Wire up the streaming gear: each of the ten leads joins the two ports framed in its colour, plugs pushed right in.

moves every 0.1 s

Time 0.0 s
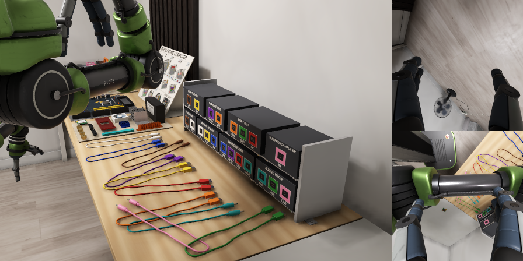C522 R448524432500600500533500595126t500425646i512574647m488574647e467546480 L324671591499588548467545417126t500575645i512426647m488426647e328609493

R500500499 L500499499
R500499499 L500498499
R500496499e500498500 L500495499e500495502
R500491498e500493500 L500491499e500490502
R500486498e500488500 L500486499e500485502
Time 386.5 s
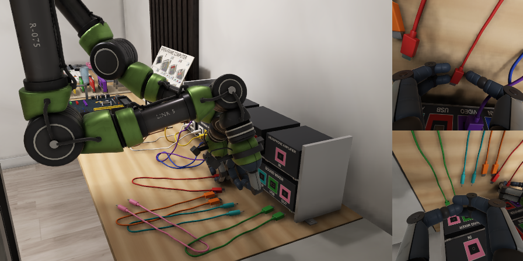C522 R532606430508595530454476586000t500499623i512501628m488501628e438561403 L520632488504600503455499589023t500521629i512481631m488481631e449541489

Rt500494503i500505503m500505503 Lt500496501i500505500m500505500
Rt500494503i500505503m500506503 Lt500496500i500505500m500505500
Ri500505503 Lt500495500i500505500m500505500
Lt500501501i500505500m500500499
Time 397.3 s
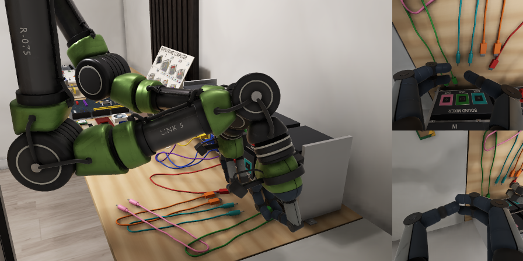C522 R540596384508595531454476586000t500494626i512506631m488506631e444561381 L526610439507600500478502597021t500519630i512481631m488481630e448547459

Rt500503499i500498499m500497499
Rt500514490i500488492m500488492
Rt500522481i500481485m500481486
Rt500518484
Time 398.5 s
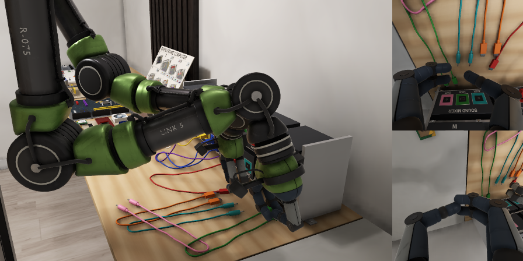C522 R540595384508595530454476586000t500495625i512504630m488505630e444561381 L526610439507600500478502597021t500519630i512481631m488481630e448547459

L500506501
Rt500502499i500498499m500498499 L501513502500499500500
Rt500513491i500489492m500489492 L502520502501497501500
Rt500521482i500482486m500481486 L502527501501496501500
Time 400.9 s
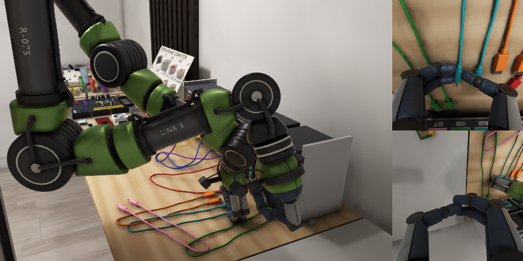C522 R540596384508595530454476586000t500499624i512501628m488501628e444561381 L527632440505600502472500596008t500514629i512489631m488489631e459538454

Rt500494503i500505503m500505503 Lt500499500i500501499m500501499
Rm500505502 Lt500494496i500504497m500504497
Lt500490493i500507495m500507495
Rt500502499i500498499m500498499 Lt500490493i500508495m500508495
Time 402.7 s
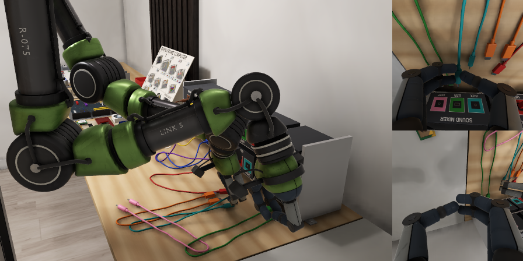C522 R540595384508595531454476586000t500493626i512506631m488506631e444561381 L528620441523597505469502595004t500512628i512490630m488491630e444549460

Rt500520483i500483487m500482487 L515488540493494506500
Rt500520482i500483487m500482486 L519499539492495511500i500509495m500508496
Rt500514489i500488492m500488492 L520504532492497512500t500494497i500507496m500506497
Rt500509493i500492496m500492496 L517507522t500495498i500506497m500505498
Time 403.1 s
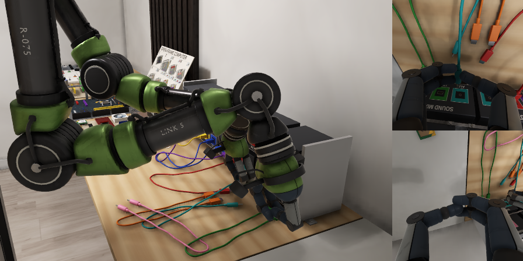C522 R540596384508595530454476586000t500500622i512501626m488500627e444561381 L534617455515599498463508592004t500512627i512490630m488491630e450547466

Rt500505496i500495498m500495498 L513506513
Rt500502498i500498500m500498500 L507504506t500494497
Rt500499500i500501501m500501501
Rt500496502i500504503m500504503
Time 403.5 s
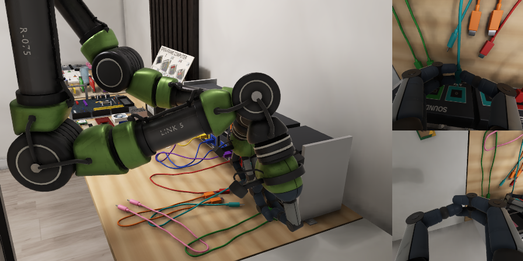C522 R540595384508595530454476586000t500499623i512501627m488500627e444561381 L537619458512599496462509592005t500512628i512490630m488491630e456544466

Rt500494504i500506504m500506504
hold
Rm500504502
Rt500501499i500499499m500499499 L501499501500501500500
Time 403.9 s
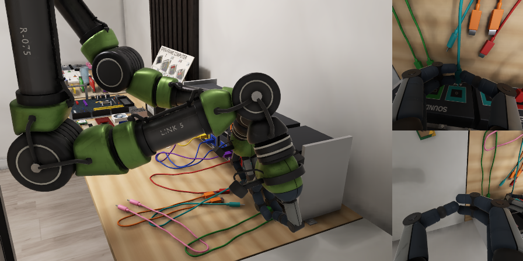C522 R540596384508595530454476586000t500493627i512506631m488506631e444561381 L538619458512599496462509592005t500512628i512490630m488491630e456543466

Rt500512491i500489493m500490493 L504498502500503501500
Rt500520483i500482487m500482487 L507498503500504501500
Rt500519483i500482487m500483487 L508498504
Rt500514489i500488492m500488492 L507499505499502500500
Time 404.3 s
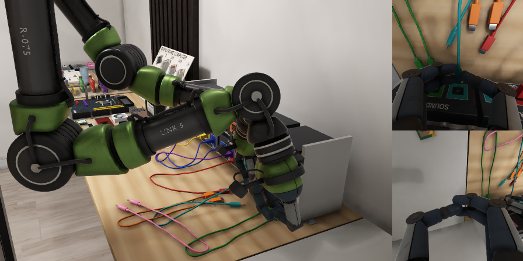C522 R540595384508595530454476586000t500499622i512500627m488500627e444561381 L540619458511599495465508593005t500512628i512490630m488491630e458542466

Rt500509493i500492496m500492496 L506499504
Rt500506496i500495498m500495498 L505499504
Rt500503498i500498499m500498499 L505499503
Rt500499500i500501501m500501501 L505499503
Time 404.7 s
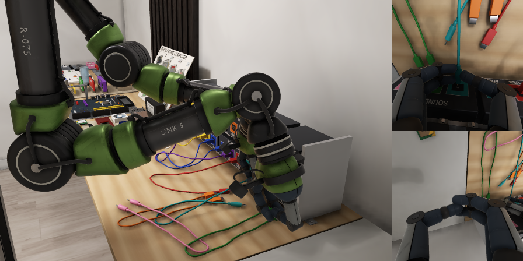C522 R540595384508595530454476586000t500499623i512500628m488501628e444561381 L542619460511599494466509594005t500512628i512490630m488491630e461540466

Rt500496503i500504503m500504503 L505499503
Rt500494503i500505503m500505503 L504499503
Ri500505503m500505503 Lt500492496i500508496m500506497
Lt500491495i500509495m500507496
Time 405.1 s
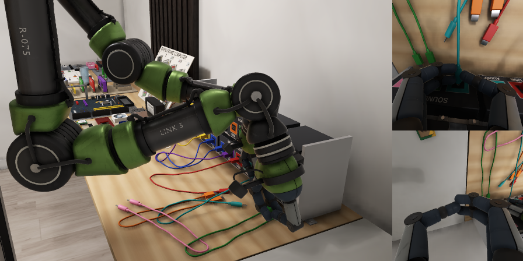C522 R540595384508595530454476586000t500495625i512505631m488505631e444561381 L543619460511599494466509594004t500512628i512490630m488491630e462539466

Rt500501500i500499499m500499499 Lt500490494i500510494
Rt500512492i500490493m500490493 Lm500508496
Rt500520484i500482487m500482487
Rt500519483i500483487m500483487 Lt500489494i500512493m500510495
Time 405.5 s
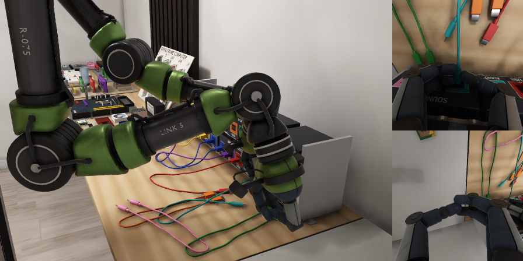C522 R540595384508595530454476586000t500499623i512502628m488502628e444561381 L544619460511599494466509594004t500511628i512490630m488491630e462539466

Rt500513489i500488492m500488492 L501499501t500482487i500517488m500515490
Rt500509493i500492496m500492496 L503498502t500479483i500519486m500518488
Rt500505496i500495498m500495498 L505498503t500480484i500520486
Rt500502499i500498500m500498500 L507497504t500481485i500519488
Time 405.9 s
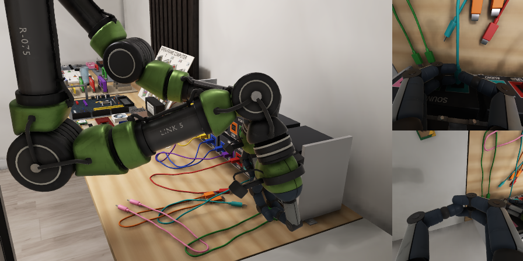C522 R540595384508595530454476586000t500500623i512500627m488500627e444561381 L544619461510599494466509594002t500509626i512490630m488491630e463538466

Rt500499500i500501501m500501501 L509497504i500519487
Rt500495503i500504503m500504503 L510496505
Rt500494503i500506503m500505503 L510496505
Ri500505503m500505503 L511496506
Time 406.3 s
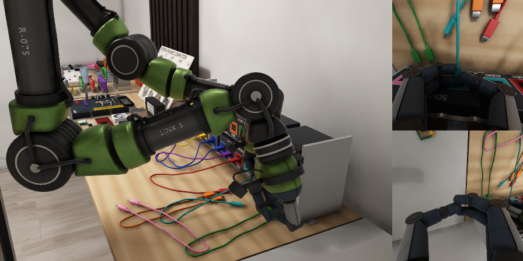C522 R540595384508595530454476586000t500497624i512502629m488502629e444561381 L545619461510599494466509594002t500509626i512490630m488491630e465536466

L514495506
Rt500502499i500498499m500499499 L516495507
Rt500513491i500489493m500489493
Rt500520482i500482486m500482486
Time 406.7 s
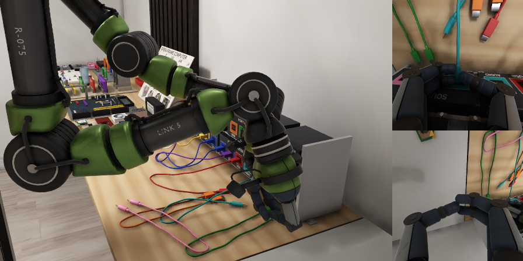C522 R539595383508595531454476586000t500497624i512504630m488504630e444561381 L545619461510599495466508594002t500509626i512490630m488491630e467534466

Rt500518484i500483487m500483487
Rt500513489i500488492m500488492
Rt500509493i500492496m500492496
Rt500506496i500495498m500495498
Rt500502499i500498500m500498500 L511496505
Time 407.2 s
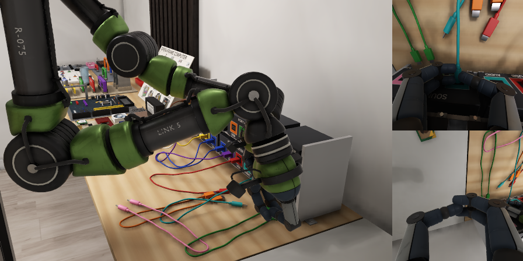C522 R539595383508595531454476586000t500500623i512500627m488500627e444561381 L545619461510599495466508594002t500509626i512490630m488491630e467535466

Rt500499500i500501501m500501501 L503499501
R504503506499501500500t500497501i500503502m500503502 L497500499t500489493i500512494m500511494
R506506513498504500500t500490503i500510503m500510503 L497500499t500499500i500502500m500501500
R510510522496509500500t500481504i500518504m500518504 L496496499t500501500i500499500m500499500
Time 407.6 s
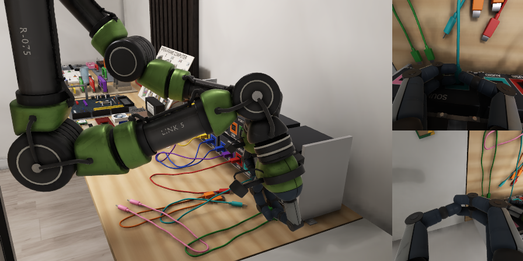C522 R541596385509595530455477587000t500496624i512503629m488504629e444561381 L545619461511599495466509594003t500510626i512490631m488491631e464537467

R513515531494516500500t500479504i500520503m500520503 L494486498t500502500i500498500m500497500
R517519538491522501500t500486502i500513501m500513501 L485479500t500503499i500497499m500497499
R519521543490526502500t500494501 L468477506499499498500t500506501i500493500m500493500
R520520544489527502500t500499500i500501499m500501499 L450482513497498496500t500505502
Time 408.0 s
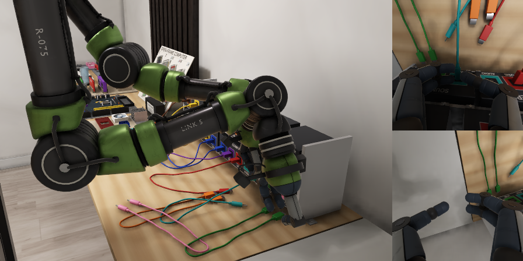C522 R546603397513597518477485596028t500477628i512522632m488522632e453561382 L541613461512599494466509593010t500514626i512486630m488487630e457543468

R519519542490525502500t500501501 L437487518496498493500t500504503
R516516537492521502500m500499499 L430490521495498492500t500503502
R513514530494516502500t500502501i500499500 L427492522495497491500m500499500
R510510522496510502500m500499500 L430493521496497492500t500502501
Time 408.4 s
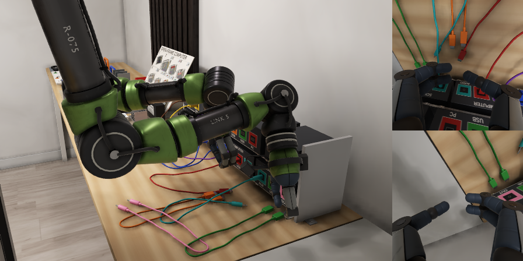C522 R552609409513599504503495600027t500478629i512521631m488521631e467559389 L520609467521597490464517592019t500518629i512482631m488483631e430557475

L435494518496498493500
Rm500499500 L445495515497498495500
Rt500501500i500499499 L456496512498499496500
L469497509499499498500
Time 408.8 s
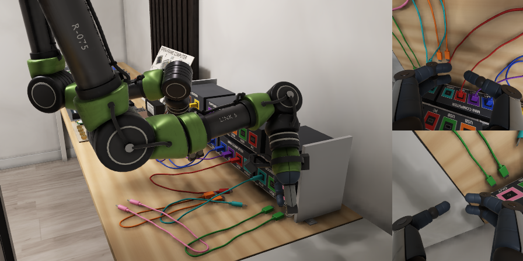C522 R554611412512599502507497600025t500479629i512520631m488520631e471558391 L500607473528595487464524590020t500519629i512482631m488482631e406561480

L483498505
L493499502
hold
hold
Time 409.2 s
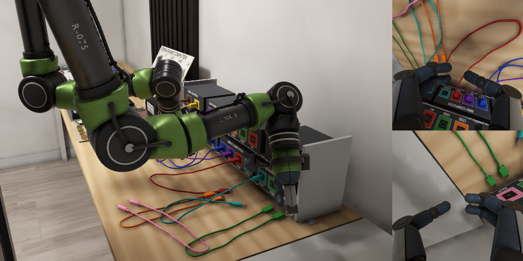C522 R554611412512599502507497600024t500479629i512520630m488520631e471558391 L496607474529595486464524590020t500519629i512482631m488482631e402561481

hold
hold
B498506500
B494519500
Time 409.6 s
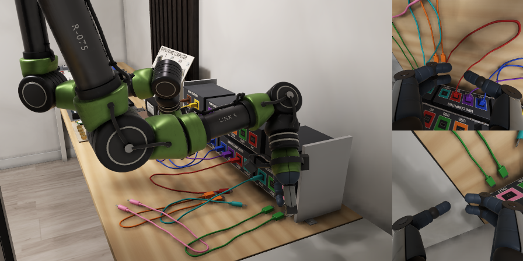C522 R553611413512599502507497600024t500479629i512520630m488520631e470558392 L495607475529595487463524590020t500519629i512482631m488482631e401561482

R498499502 B489533500
B485544500
B482552500
B481557500
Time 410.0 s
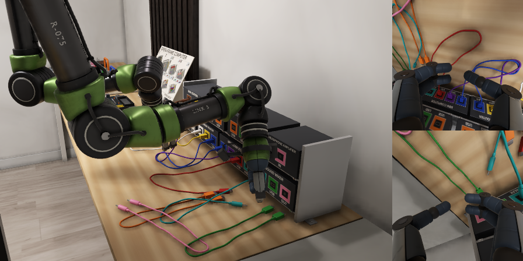C522 R538610429512599502507497600024t500479629i512520630m488520631e457558405 L480607491529595486464524590020t500519629i512482631m488482631e388561495

B481556500
B483551500
B486542500
B490531500
